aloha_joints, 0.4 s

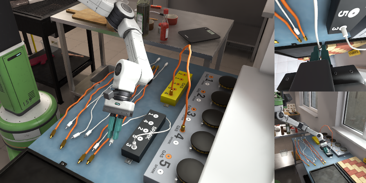R joints -36 57 102 79 -88 -39 -133, 810 -260 89, 13 -66 -74, 98 18 1, 11. Torso joints 590. Base. Camera 1152 -726 721, -37 70 -61, 88 48 1
[-0.636, 0.988, 1.775, 1.383, -1.544, -0.689, -2.328, 0.11, 0.590, 0.000, 0.000, 0.000]

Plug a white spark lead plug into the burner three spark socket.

[-0.586, 1.202, 1.757, 1.416, -1.644, -0.967, -2.243, 0.00, 0.591, 0.000, 0.000, 0.000]
